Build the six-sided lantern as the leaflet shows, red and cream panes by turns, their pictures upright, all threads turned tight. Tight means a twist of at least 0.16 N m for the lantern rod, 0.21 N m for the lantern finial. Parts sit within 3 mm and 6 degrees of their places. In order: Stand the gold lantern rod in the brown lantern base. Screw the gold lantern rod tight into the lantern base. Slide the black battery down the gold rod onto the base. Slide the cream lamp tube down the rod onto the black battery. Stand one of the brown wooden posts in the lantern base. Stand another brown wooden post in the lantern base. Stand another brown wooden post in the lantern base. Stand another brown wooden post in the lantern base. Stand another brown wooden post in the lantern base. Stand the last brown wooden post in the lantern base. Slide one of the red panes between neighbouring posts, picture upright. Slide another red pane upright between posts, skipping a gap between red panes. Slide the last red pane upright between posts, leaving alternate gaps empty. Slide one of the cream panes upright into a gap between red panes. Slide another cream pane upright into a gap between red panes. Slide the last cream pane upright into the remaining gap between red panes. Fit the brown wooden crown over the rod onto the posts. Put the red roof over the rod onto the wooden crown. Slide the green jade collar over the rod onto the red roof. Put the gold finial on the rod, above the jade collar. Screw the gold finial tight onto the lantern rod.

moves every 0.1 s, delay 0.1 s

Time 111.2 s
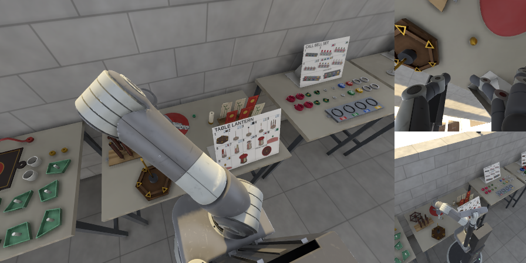C554 R466690371529595485557496582044t500465676i530623659m500533678r470622659e461559308

R539498544504490505500
R540498544504490505500
R540498543504491505500i500503497r500503497
R539498543504491506500e524499526
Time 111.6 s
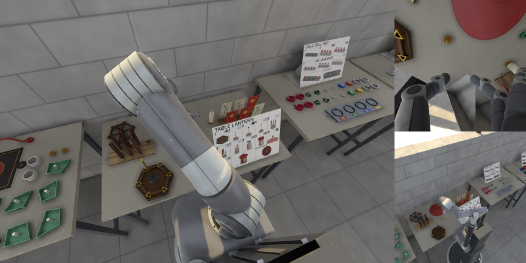C554 R483689391523597493545496589045t500465676i530622659m500533678r470622659e471556320

R539498544503490506500
R540498544503490506500r500504497
R540499544503491506500
R540499544503491506500r500502498
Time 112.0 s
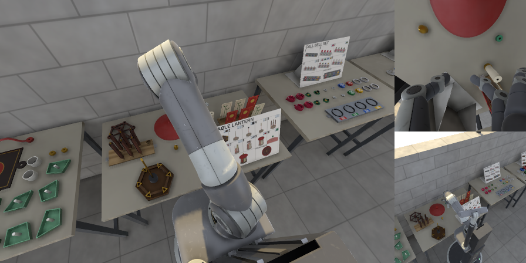C554 R501688410514599500531496595045t500465676i530622659m500533678r470624658e483557333

R539500544502491506500
R539503544502491507500
R535509539502491506500
R528515531502493505500
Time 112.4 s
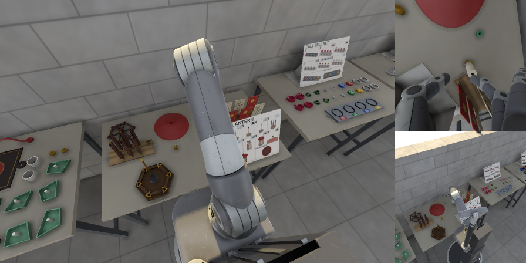C554 R518689430505600503518496598045t500465676i530622659m500533678r470625657e499562347

R517518520501496503500
R507518509501498502500
R501514503
R500509501
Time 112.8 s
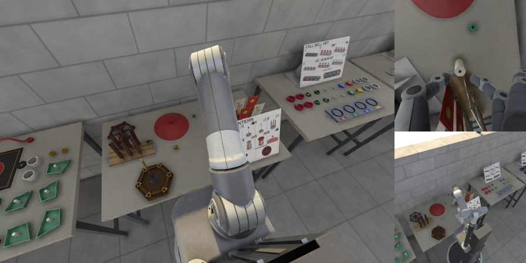C554 R525697438501600504511496599045t500465676i530622659m500533678r470625657e509570355

R499505500
hold
R500500499
hold
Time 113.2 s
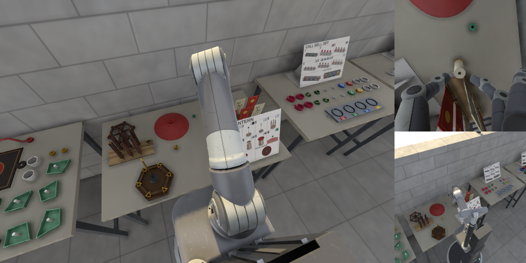C554 R524699438500600504512496599045t500465676i530622659m500533678r470625657e509571356

R500500500
hold
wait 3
R500501499
hold
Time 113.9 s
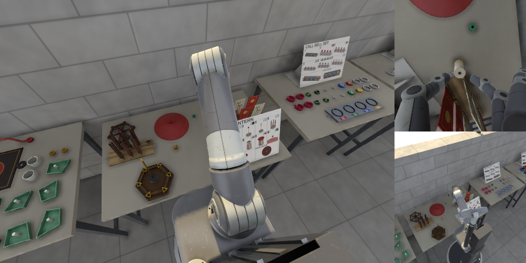C554 R524699438500600504512495599045t500465676i530622659m500533678r470625657e509571356

hold
hold
R500510500
R500520500
R499521501
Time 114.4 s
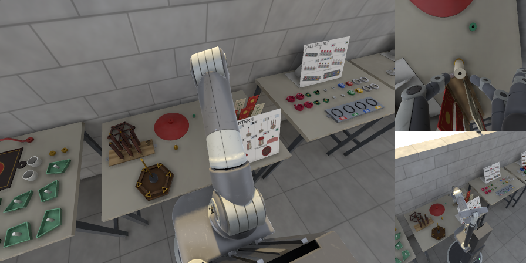C554 R524700438500600504512496599045t500465676i530622659m500533678r470625657e509572357

R499516500t500505500i500503498m500496500
R500510499t500512500m500488500
R500506500t500512500
R500503500t500507500m500493500
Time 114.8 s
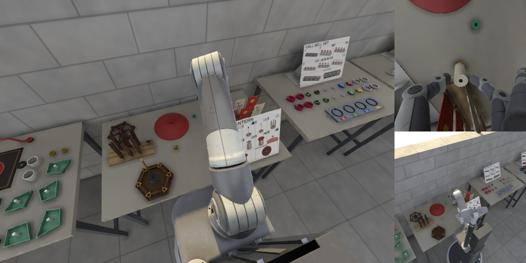C554 R524708438500600504512496599038t500468676i530623658m500530678r470625657e509577360

Rt500506498i500498502m500491497r500498502
Rt500515494i500493505m500477490r500493506
Rt500524489i500493506m500464482
Rt500524489i500492506m500463482r500492506
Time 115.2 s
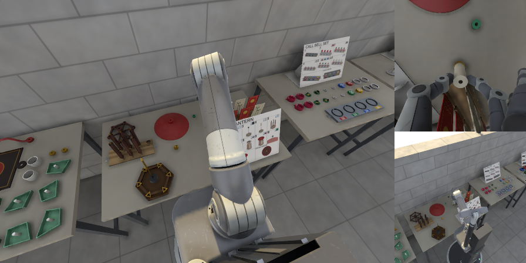C554 R524709438500600504512496599025t500475676i530622659m500523677r470623659e509577360

Rt500525489i500492506m500462482r500492506
Ri500492506r500492506
Rt500524490i500492505r500492505
R500497500i500492505r500492505
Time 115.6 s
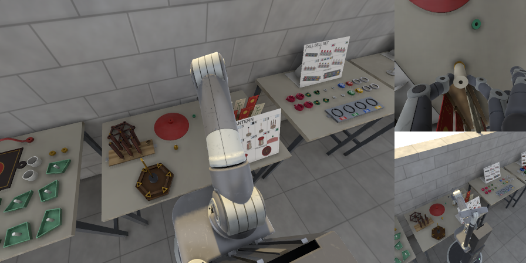C554 R524709438500600504512496599023t500476675i530612667m500523677r470613666e509577360

R500488500i500492505r500492505
R499476498i500492505r500492505
R493465491i500492504r500492504
R486458483
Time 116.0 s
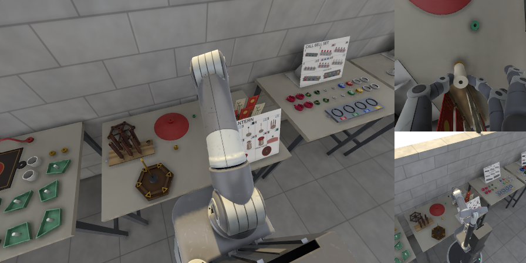C554 R524704437500600505512495599022t500476675i530603672m500522677r470603672e509573358

R479458474i500495502
R474462467i500496502r500496502e482465465
R470467462
R468471459
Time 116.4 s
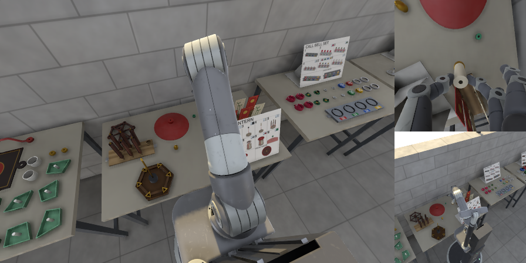C554 R516686427500600505512495599022t500476675i530596676m500522677r470597675e504557345

R468473459
R468474459
R467474458
R467474458
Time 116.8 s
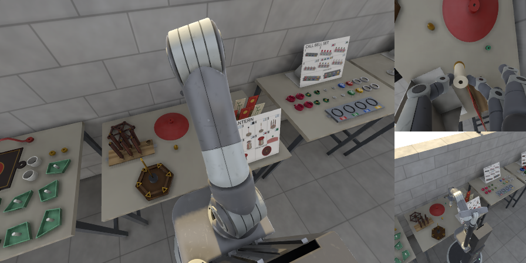C554 R502673409500600506512494599022t500476675i530594677m500522677r470595677e499544326

R467474458
R467474459
R467474459
R467474458
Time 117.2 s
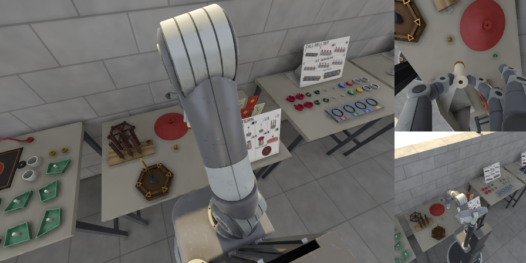C554 R487661390500600506512494599022t500476675i530594677m500522677r470594677e501534308

R468474458
R467474458
R467474459498499499500
R467474459
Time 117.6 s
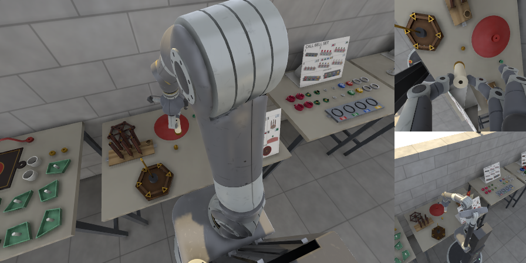C554 R473650372500600505512495599022t500476675i530594677m500522677r470594677e509528293

R467474459
R467474458
R467474458
R467475459
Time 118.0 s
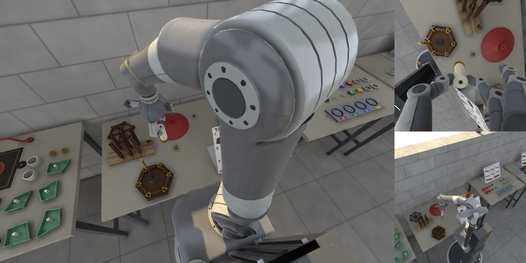C554 R459638353501600505511495599022t500476675i530594677m500522677r470594677e517525284

R468478460
R470483461
R475493469
R482503477
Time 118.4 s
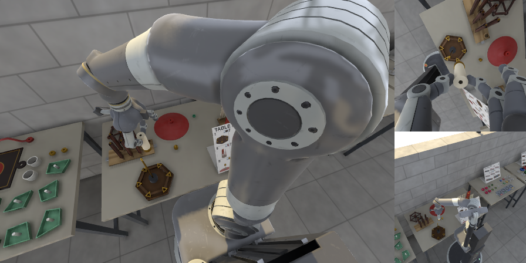C554 R445628335501600505511495599022t500476675i530594677m500522677r470594677e521525280

R489510488
R495513494
R499510498
R501506500
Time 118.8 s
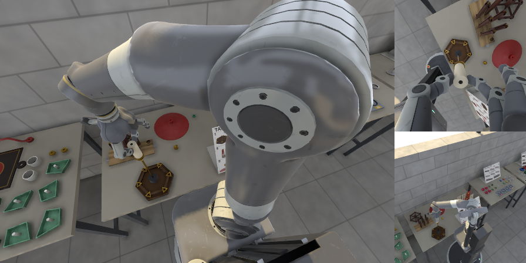C554 R439632328501600504511496599022t500476675i530594677m500522677r470594677e518525281

R501503501
hold
hold
hold
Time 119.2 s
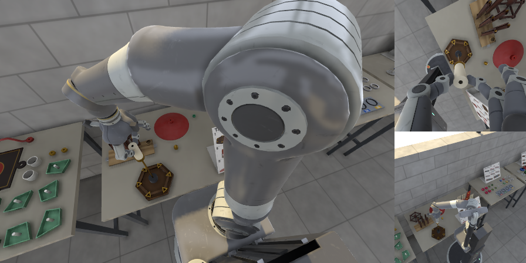C554 R439634328501600504511496599022t500476675i530594677m500522677r470594677e517525281

hold
R500504499501500500500
R501509499
R501509499
R500506500
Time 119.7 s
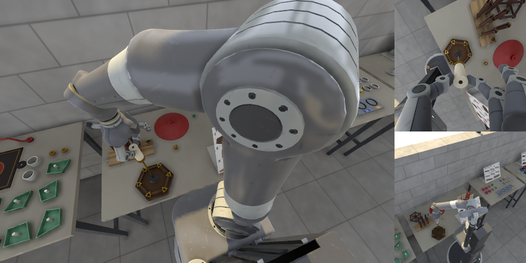C554 R440636328501600505511495599022t500476675i530594677m500522677r470594677e517525281

hold
hold
hold
R501510500
R501521500
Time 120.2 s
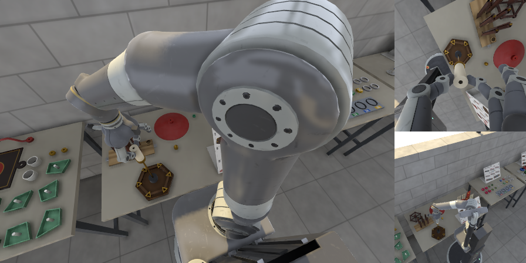C554 R440637328501600505511495599022t500476675i530594677m500522677r470594677e516525281

R500528500
R499531500500500499500
R499531500499500494500
R498531500499500489500e457511506
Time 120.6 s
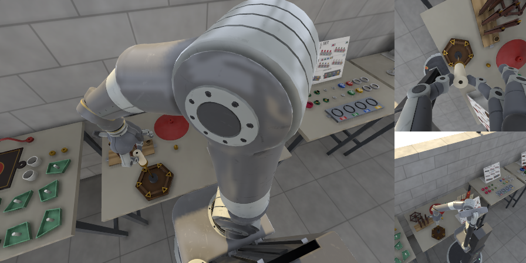C554 R439649328502600505511495599022t500476675i530594677m500522677r470594677e509526283

R497532500499500486500
R497532499498500485500
R498532500498500484500
R498532500499501484500
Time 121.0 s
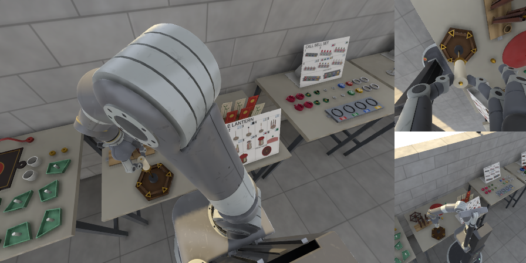C554 R439664328522597502510496599022t500477675i530594677m500522677r470594677e488533286

R497533500499501484500
R498534500498500486500
R499535500499500491500
R500534500500500496500
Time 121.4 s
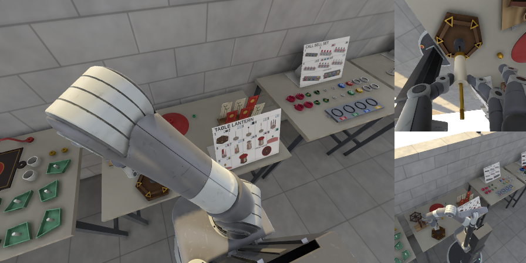C554 R439678328545589500510495599022t500477675i530594677m500522677r470594677e467547290

R500527499
R500518499500500500500t500518493m500471487
R500510500t500506498m500489497
R500506500t500499500m500501500
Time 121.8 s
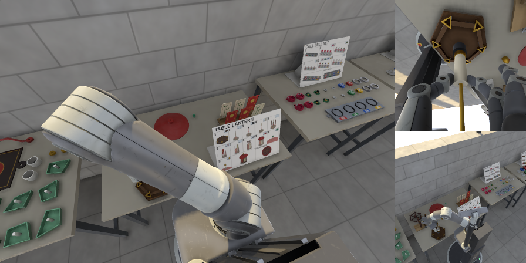C554 R439690328549587499510495599023t500477675i530594677m500523677r470594677e459555292

Rt500498500m500502500
R500501500t500497500m500502500
Rt500496500m500503500
Rt500490500i500515492m500508500r500515492
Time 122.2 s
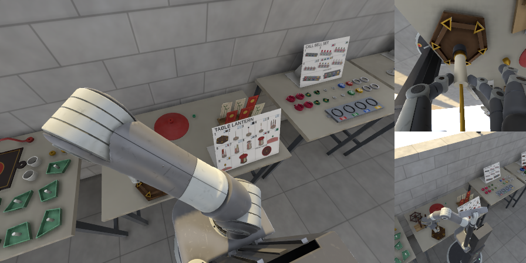C554 R439692328548588499510495599029t500474675i530594677m500526678r470594677e458556292

Ri500517491r500520488
Ri500517490m500505500r500521487
R499498500i500516489r500516489
R494489500t500499500i500514489r500511491
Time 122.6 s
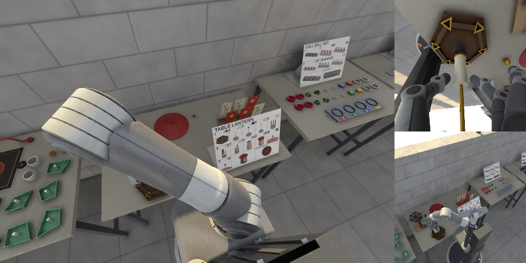C554 R438692328548588499510495599044t500465675i530611667m500533678r470615665e458556292

R489478500r500507494
R486467500i500506495
R485461501500499500500t500503500m500496500
R489463503500497500500r500504496
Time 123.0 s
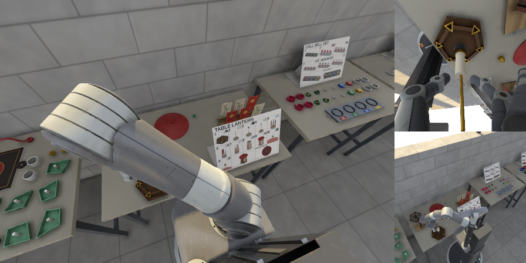C554 R433681328548588500510495599045t500465675i530624657m500533678r470621661e461553291

R491469505500494501500t500504500m500496500
R486476510500487504500t500504501m500496501
R479482515500481506500
R474488519499476507500t500504499i500499501m500492498r500504497
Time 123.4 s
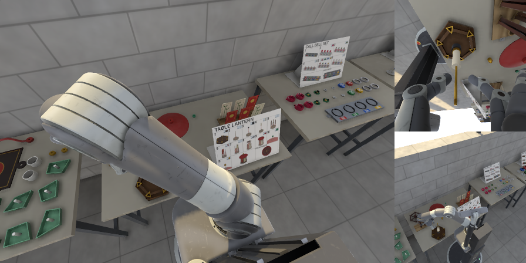C554 R427668332543590507495495600036t500469676i530625657m500528678r470620661e466547289

R471493522498472509500t500502500i500500499m500499499r500505496
R470495523497470510500t500501500m500501500
R470496524497470510500
R469497524496471510500i500503497
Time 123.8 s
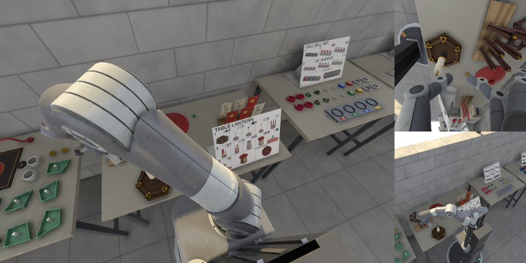C554 R413665342525595518454496588031t500471676i530621660m500526678r470623658e470545291

R469497525494471509500i500503497r500502498
R470498525493471508500i500503497
R469498525493471508500
R469501525492471507500i500503497
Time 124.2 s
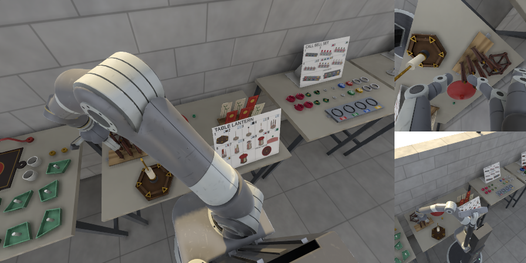C554 R399664352506599516420495560032t500471676i530619662m500527678r470623659e471546300

R471505524492473506500i500506495
R476512521493477505500
R481516516494483503500i500504497
R489518509496490502500i500503497
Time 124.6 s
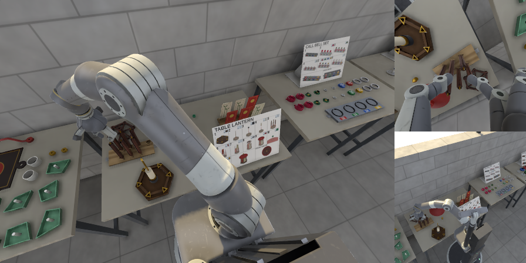C554 R387667362495600504403494526032t500471676i530623659m500527678r470623659e469554314

R495518504498496502500
R499512500
R500506500500500501500
R500503500
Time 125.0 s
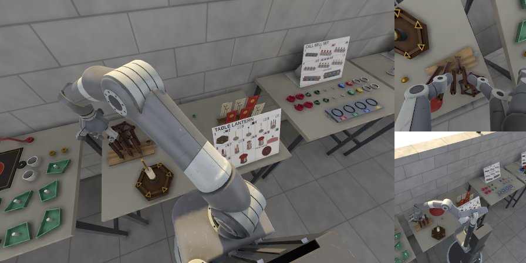C554 R384673363494600501402493519032t500471676i530624657m500527678r470623659e467560320

R500502500500500500500
hold
hold
R501509500
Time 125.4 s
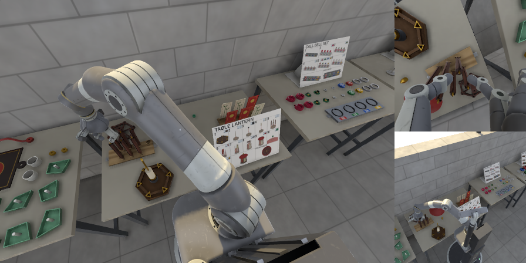C554 R384674363493600501402493519032t500471676i530625657m500527678r470623659e467561320

R501518500
R500522500
R500521500
R500517500
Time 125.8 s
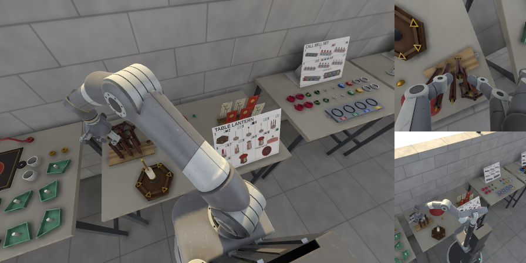C554 R384682363494600501402494519032t500471676i530625657m500527678r470623659e465563322

R500512500t500504500m500496500r500502498
R500508500t500511500m500488500
R501505500t500512500
R501502500t500503499i500499501m500496498r500502498
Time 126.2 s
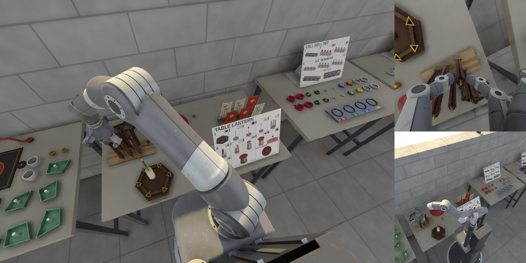C554 R384687363494600501402494519021t500476676i530625657m500521678r470622659e463566323

Rt500507497i500495504m500488495r500499500
Rt500512495i500493506m500478490r500496503
Rt500516494i500492506m500474489r500493505
Ri500492506m500476489r500494504
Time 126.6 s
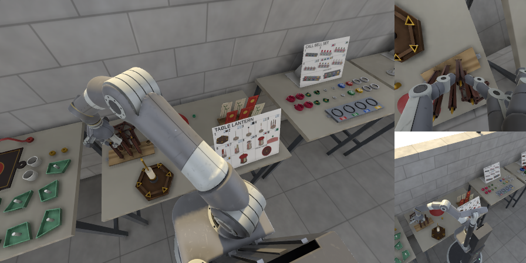C554 R385687363493600501402493519016t500478675i530620661m500518677r470616665e463566323

Rt500516493i500492506m500476489r500496503
Ri500492505r500499501
Rt500516494i500492505
R500498500i500492505m500475489r500501499
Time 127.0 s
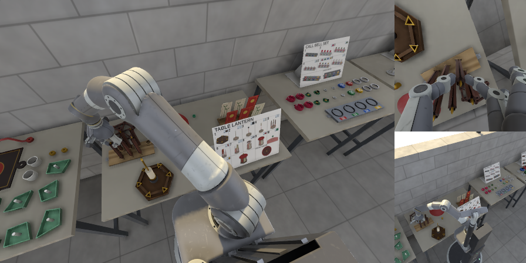C554 R385687363493600501402493519016t500479675i530610668m500518677r470608670e463566323

R500488500i500492505
R500478500i500492505
R502470498i500491504r500497502
R505466495i500494503r500495503
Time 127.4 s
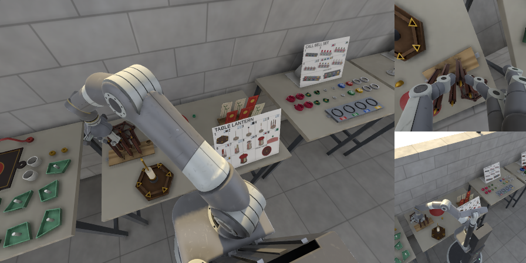C554 R385681363493600501402493519016t500479675i530601674m500518677r470608670e465564322

R512469487
R519475479
R528482470i500498501r500498501
R534488463500500499500
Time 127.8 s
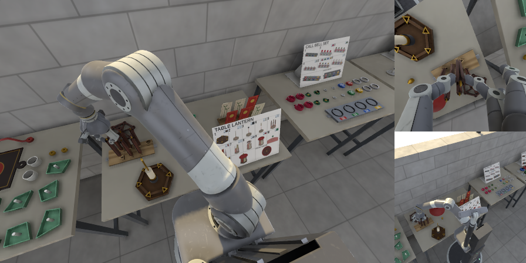C554 R391668356493600501402493519016t500479675i530596676m500518677r470603673e472553316

R537494459
R537499458r500498501
R537501459
R537501459499499499500
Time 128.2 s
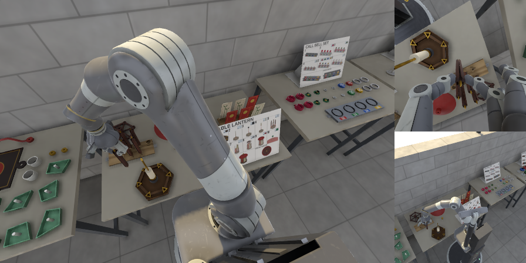C554 R408666338493600502402493519016t500479675i530595676m500518677r470602674e484540306

R538501459
R538503459
R537506460
R534510462
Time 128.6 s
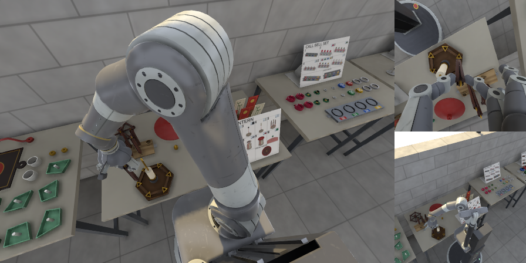C554 R425667320493600502402493518016t500479675i530595676m500518677r470601674e496532295

R527515469
R519518479
R510518489
R504515496
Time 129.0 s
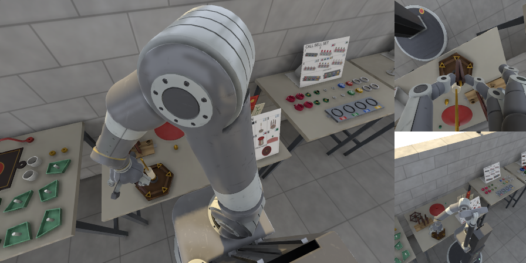C554 R435674308494600501402493518016t500479675i530595676m500518677r470601674e501529290

R501510499
R500505500
R500502500
hold
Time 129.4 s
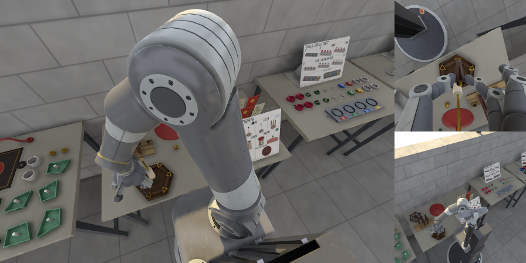C554 R436678307494600501402494518016t500479675i530595676m500518677r470601674e498530291

hold
R500500500
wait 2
R501505500
R501510500500500499500
R501510501
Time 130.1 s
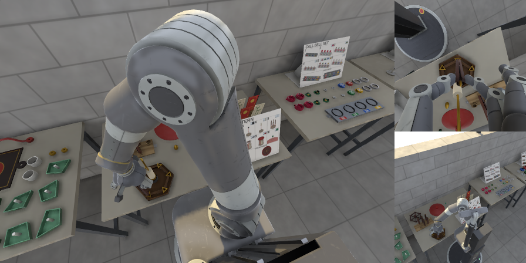C554 R436679307494600501402494518016t500479675i530595676m500518677r470601674e497531292

R500506501
hold
hold
R500500500
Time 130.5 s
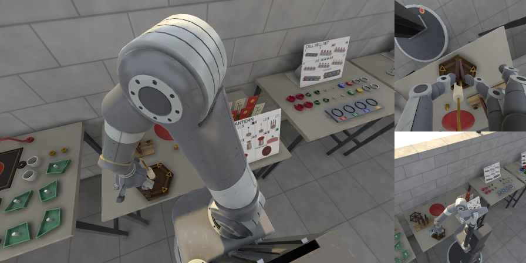C554 R436682307495600501402495518016t500479675i530595676m500518677r470601674e494532293

hold
R500501500
R500503500
R500505500
R500505500
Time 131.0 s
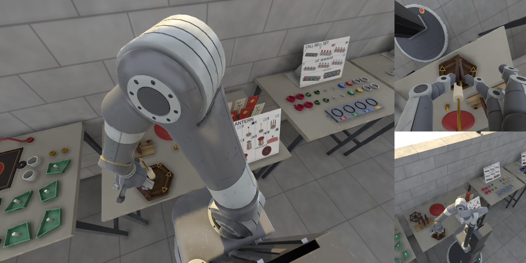C554 R436683307495600501402495518016t500479675i530595676m500518677r470601674e494532294

R500504500t500512495m500482493r500499500
Rt500504499m500494498
Rt500499500m500501500r500501500
Rt500498500m500502500r500501500
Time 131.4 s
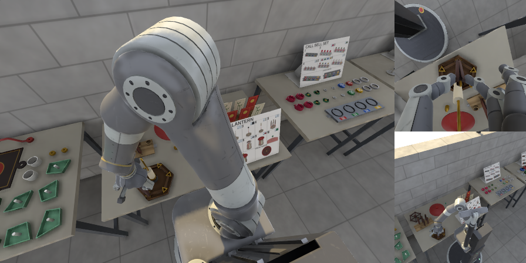C554 R436684307495600501402495518016t500479675i530595676m500519677r470600674e492533294

R501501500t500496500m500502500
Rt500495500m500503500
Rt500495500i500515492m500505500r500511493
Ri500517491r500513492
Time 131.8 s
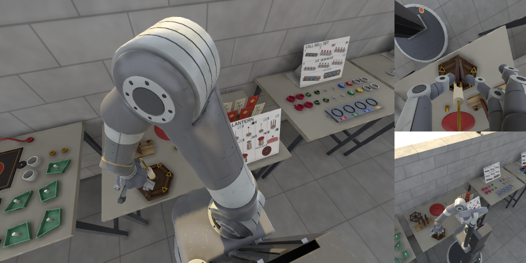C554 R436685307495600501402495518023t500475675i530595676m500522678r470601674e492533294

Ri500517490r500513491
Ri500516489r500511492
Ri500513490
Ri500510492r500508494
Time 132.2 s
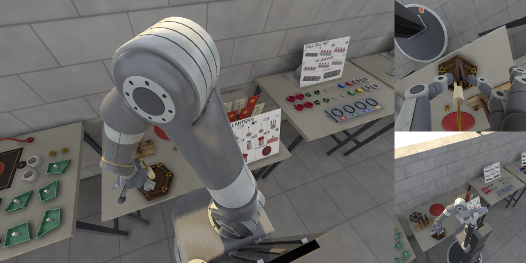C554 R436685307495600501402495518030t500472675i530614666m500526678r470613666e492533294

R500499500
Ri500504497r500505496
R500498500i500502498r500505496
R500490500r500505496
